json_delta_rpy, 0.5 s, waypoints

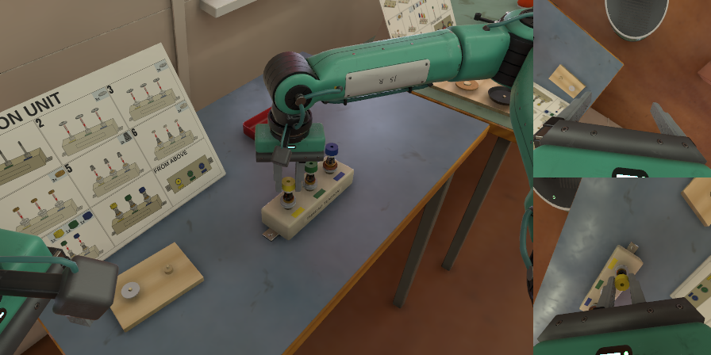R 435 -497 102, 1 0 -100, 97 25 1, 24. L 537 -40 307, 0 0 -100, 0 100 0, 110. Base. Camera 326 34 636, 20 -70 -69, -97 -24 -3

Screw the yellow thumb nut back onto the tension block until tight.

{"right": {"position": {"x": 0.1, "y": -1.1, "z": -0.4}, "rotation": {"roll": 0.0, "pitch": 0.1, "yaw": -62.0}, "grip": 0.12}, "left": {"position": {"x": 0.2, "y": -0.2, "z": -0.2}, "rotation": {"roll": 0.1, "pitch": -0.1, "yaw": 0.0}}, "base": {"forward": -0.1, "left": 0.1, "turn_left": 0.0}}
